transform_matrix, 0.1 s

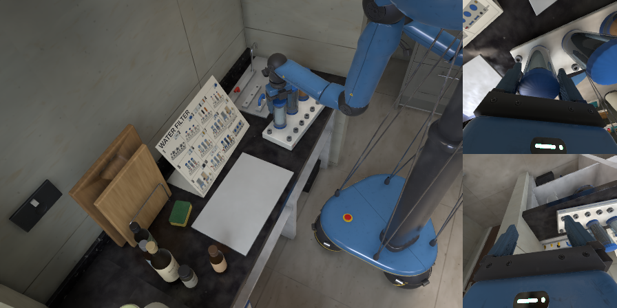R 355 -82 992, 27 13 -95, -43 90 0, 94. L 412 337 921, -1 -1 -100, -9 -100 1, 71. Base. Camera -513 856 1988, 59 -17 -79, -44 -89 -13
right matrix: -0.859 -0.435 0.269 0.355 -0.415 0.901 0.129 -0.082 -0.298 -0.001 -0.954 0.992; gripper: 0.094
left matrix: 0.996 -0.094 -0.007 0.412 -0.094 -0.996 -0.006 0.337 -0.006 0.007 -1.000 0.921; gripper: 0.071
base: 0.000 0.000 0.000

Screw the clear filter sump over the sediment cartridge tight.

left matrix: 0.996 0.084 -0.006 0.412 0.084 -0.996 -0.007 0.337 -0.007 0.007 -1.000 0.920
